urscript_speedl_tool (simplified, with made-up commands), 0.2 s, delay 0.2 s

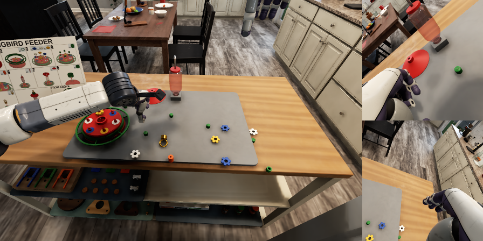R 139 99 364, 0 100 0, 46 0 89, 96, tips 15 -12 123, 21 106 124, 4 106 125, -13 107 122, -28 104 102. L -137 452 469, 0 100 3, -8 3 -100, 26, tips 16 -18 107, 16 -76 108, 6 -44 74, -10 -41 66, -21 -39 59. Base. Head 2 46. Camera 543, 0 72 69, 100 0 0

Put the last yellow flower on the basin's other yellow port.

right: speedl(in_tool([0.000, 0.000, 0.000, 0.00, 0.00, 0.00]), a=5)
right: rq_move(0)
right: set_thumb([0.000, 0.000, 0.000])
right: set_index([0.000, 0.000, 0.000])
right: set_middle([0.000, 0.000, 0.000])
right: set_ring([0.000, 0.000, 0.000])
right: set_little([0.000, 0.000, 0.000])
left: speedl(in_tool([0.254, 0.039, 0.012, 0.00, 0.00, 0.05]), a=5)
left: rq_move(186)
left: set_thumb([0.000, 0.000, 0.000])
left: set_index([0.000, 0.000, 0.000])
left: set_middle([0.000, 0.000, 0.000])
left: set_ring([0.000, 0.000, 0.000])
left: set_little([0.000, 0.000, 0.000])
set_base([0.000, 0.000, 0.00])
set_head([0.00, 0.00])
